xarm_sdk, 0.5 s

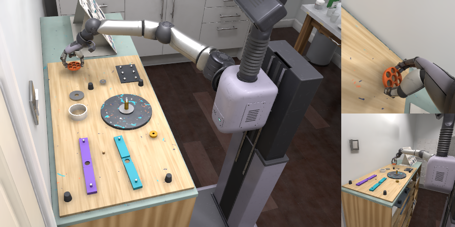R 586 -492 52, -2 1 -100, 97 -23 -2, 52, tips 12 7 104, 20 71 106, 5 72 105, -8 35 48. Base. Camera 615 756 898, -28 -69 -67, -95 30 9
arm.set_servo_cartesian([585.8, -492.2, 51.6, -178.8, -0.5, 76.9])
arm.set_gripper_position(546)
arm.move_thumb(12.5, 7.4, 104.4)
arm.move_index(20.4, 71.5, 105.6)
arm.move_middle(5.5, 72.0, 105.2)
arm.move_ring(-8.5, 35.0, 47.8)
base.move(0.0, 0.0, 0.0)

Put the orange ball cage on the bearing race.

arm.set_servo_cartesian([521.6, -376.2, 78.8, -177.2, -4.1, 122.7])
arm.set_gripper_position(392)
arm.move_thumb(13.4, 22.4, 102.7)
arm.move_index(19.8, 64.4, 105.5)
arm.move_middle(5.2, 64.2, 104.1)
arm.move_ring(-8.4, 34.9, 47.7)
